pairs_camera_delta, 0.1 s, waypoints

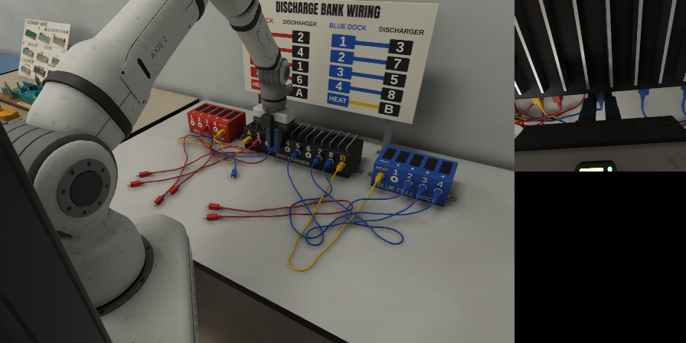R 49 -73 1013, 3 84 54, 83 28 -48, 12. Base. Camera 1316, -4 -83 -56

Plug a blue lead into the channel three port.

position x=+5 y=-4 z=+7 rotation rx=+0.9 ry=+0.3 rz=-0.5 grip=-12 | base forward=+0 left=+0 turn_left=+0.0
